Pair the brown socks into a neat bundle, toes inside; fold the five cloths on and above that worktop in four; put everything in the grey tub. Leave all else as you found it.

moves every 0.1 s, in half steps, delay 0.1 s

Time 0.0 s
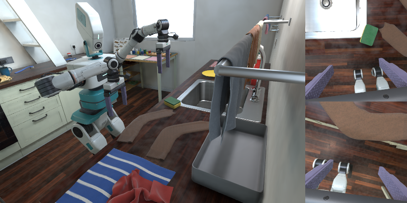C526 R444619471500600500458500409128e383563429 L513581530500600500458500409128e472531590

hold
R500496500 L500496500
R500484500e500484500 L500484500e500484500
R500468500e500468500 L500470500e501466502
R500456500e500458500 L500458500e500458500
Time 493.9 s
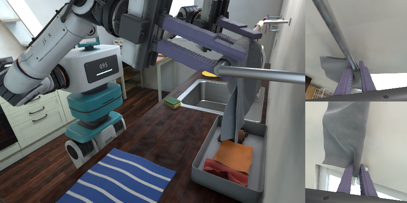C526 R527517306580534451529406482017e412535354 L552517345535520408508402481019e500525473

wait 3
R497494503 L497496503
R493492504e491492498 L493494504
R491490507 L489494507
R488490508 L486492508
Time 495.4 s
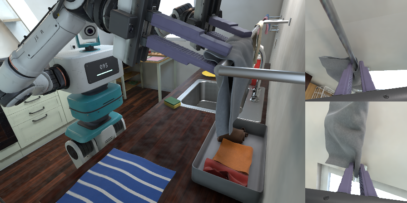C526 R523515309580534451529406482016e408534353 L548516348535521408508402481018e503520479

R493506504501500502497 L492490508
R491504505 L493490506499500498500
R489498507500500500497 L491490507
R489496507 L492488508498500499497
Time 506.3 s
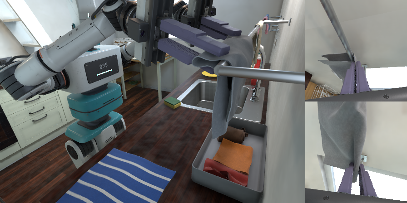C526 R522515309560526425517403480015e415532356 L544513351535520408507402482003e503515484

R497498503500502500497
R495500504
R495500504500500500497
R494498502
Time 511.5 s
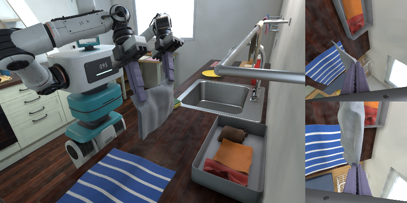C526 R488558366521583448569450447002e410514363 L512557405503569428563443448002e513510528

R490548555508500512500e523492516 L488550555510500512500
R490548555510500512500 L489550557508500512500
R489550557510500512500 L490548555508502512500
R489548557508500512500 L490548555510502512500
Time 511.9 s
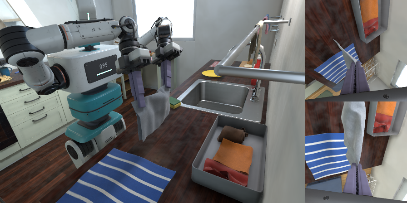C526 R486569378513588454573460445002e415513366 L510568418496573432568452445002e515516538

R488548555508500512500 L487550558510500512500
R486548556508500512500 L484548556508500512500
R484548556507500511500 L486546556508500512500
R484546556507500511500e530508517 L486548556510500512500
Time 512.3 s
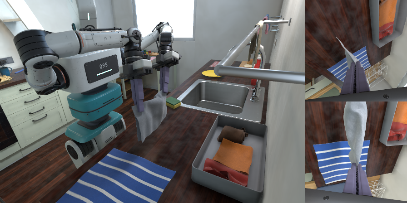C526 R483580391505591458576470443002e422516369 L507579430489576436572461442002e516523547

R484546556510500512500 L484546556509500510500
R485542552509500510500 L483542552507500511500e492522538
R488538547507500509500 L486538545507500511500
R489530536505500509500 L489528536504500507500
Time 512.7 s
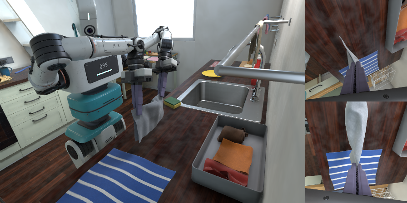C526 R479589402498593463578479441002e429519372 L503589442483578440575470440002e515529557

R491522527504500507500 L491522527504500505500
R495510514 L494512516
hold
R500500500
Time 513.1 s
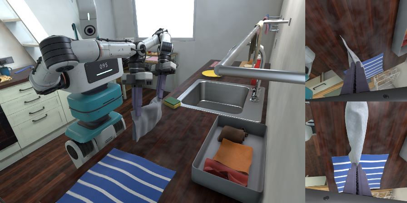C526 R478593407494593465579483441002e433521375 L502593447481579441576474440002e514533561

hold
hold
hold
hold
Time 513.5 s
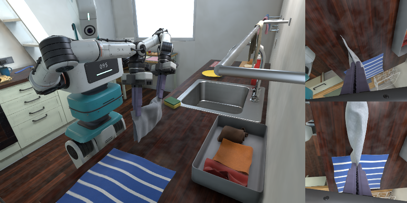C526 R478593407494593465579483441002e433521375 L502593447481579442576474440002e514533561

hold
hold
hold
hold
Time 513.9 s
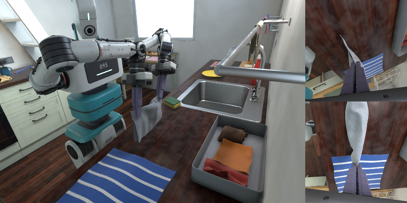C526 R478593407494593465579483441002e433521375 L502593447481579442576474440002e514533561

hold
hold
hold
hold
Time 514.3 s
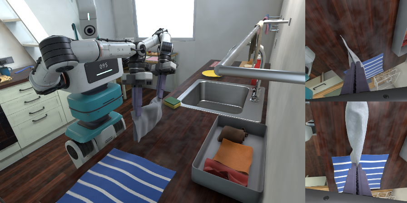C526 R478593407494593465579483441002e433521375 L502593447481579442576474440002e514533561

hold
R496504501 L499506502501500502500
R495510504502500501500 L498510507
R491518507503500503500 L495516512503500503500
R488522510504500505500 L492522515504500505500
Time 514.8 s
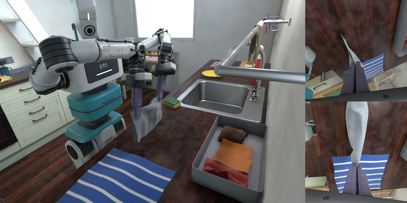C526 R477594408494594465579483441002e433521374 L501594448480579442576475440002e514533562

R488522510 L490524517
R488522510503500503500 L492522517503500503500
R490518509501500504500 L493518512
R493512504501500504500 L496512507503500503500
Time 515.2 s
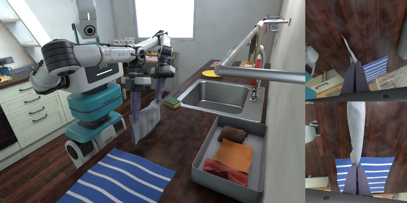C526 R475599410491594467580487441002e434524374 L500599451478579443576478439002e513536564

R496506501 L499506504
hold
R500500500
hold
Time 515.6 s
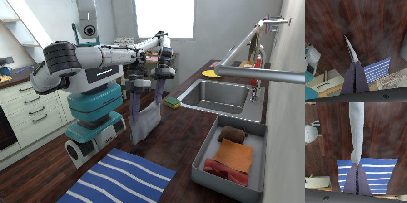C526 R474601410490594467580488441002e435525374 L499600452477579444577480439002e513537564

hold
hold
hold
hold
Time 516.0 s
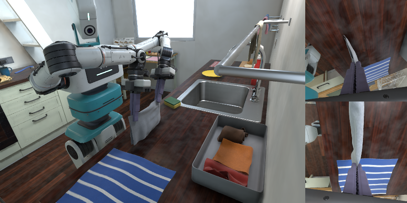C526 R474601410490594467580488441002e435525374 L499600452477580444577480439002e513537564

hold
hold
hold
hold
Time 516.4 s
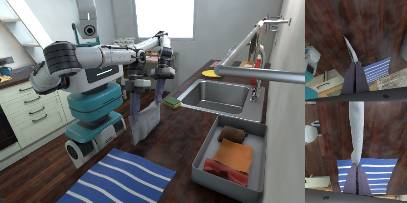C526 R474601410490594467580488441002e435525374 L499600452477579444577480439002e513537564

hold
R503504497 L504504499
R509510495501500502500 L509510495501500502500
R514514492503500503500 L514514492503500503500
R518516489504500505500 L518516491504500505500
R519518486504500505500e507510502 L520518488504500505500
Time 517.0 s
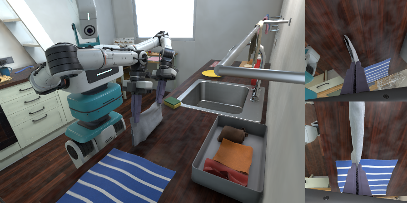C526 R476603409488594468580490441002e436526374 L501602451476580445577481439002e514537563

R522520488504500505500 L522520488504500507500
R523520487504500507500 L523520487504500507500
R523520485506500507500 L523520485504500507500e514498469
R523520485506498507500 L521520486506500507500
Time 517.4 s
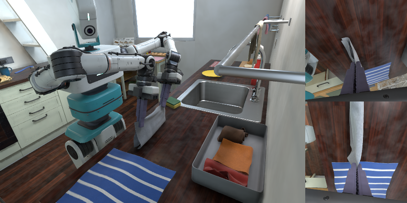C526 R480607407483594471580496440002e438530375 L506606449471580447578487438002e517538558

R521520486504498507500 L521520486506500507500
R521522486505500509500 L522522488505500509500
R521522486505500509500 L522522488505500509500
R522522488507500509500 L521522486507500509500
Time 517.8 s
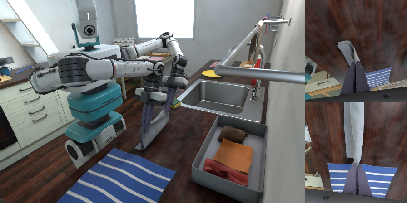C526 R485611403478594475580503441002e441535376 L510611446466580450578494438002e521539551

R520522488507500509500 L522522488507500509500
R520522488505500509500 L522522488507500509500
R520522488504500507500 L520522488507500509500
R519522486505500509500 L520522488507498509500
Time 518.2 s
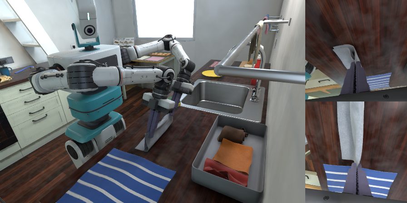C526 R490616401471593479580512441002e445540379 L515616443460579454578503437002e524542543

R519522486507500509500 L519524486505498509500
R520524488507500509500 L520524488505500509500
R520524488505500509500 L520524488507500509500
R520524488505498509500 L520524488507500509500
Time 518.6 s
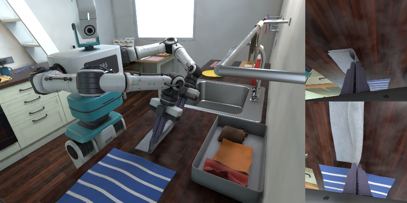C526 R494621398464592484578520441002e449546383 L519621440455578457578511438002e526546536

R520524488504498507500 L518524489507500509500
R518522489504500507500 L518520489504500507500
R516518489504500505500 L516518489504500507500
R514514492504500505500 L512516492504500505500
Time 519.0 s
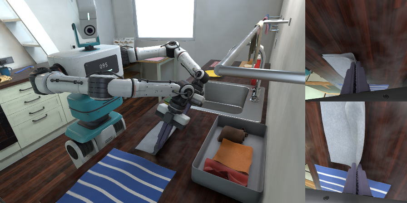C526 R498627395458590487577528443002e454553391 L524626437449577461577519438002e527550528

R511510493 L509512493503500503500
R505506496
L502502499
hold
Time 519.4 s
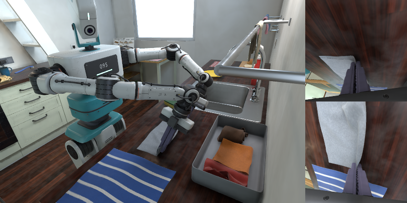C526 R500629394456589488576531443002e456557397 L526629436447576462576523439002e527553524

hold
hold
R500500500501500502518 L498504501500500500517
hold
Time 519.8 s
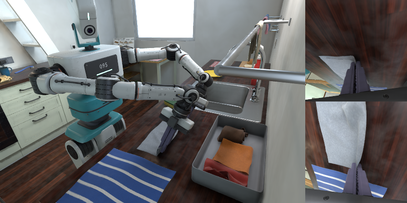C526 R500629394456589488576530443002e456557397 L526629436447576462576522439002e527553524

hold
hold
hold
hold
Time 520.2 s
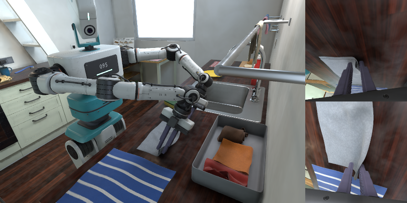C526 R500629394455589488576531443020e457557398 L526629436447576462576522439019e527553524

L502498499
R502494499 L504494499
R506488498499500498500 L505488496
R507480496 L507482494499500498500
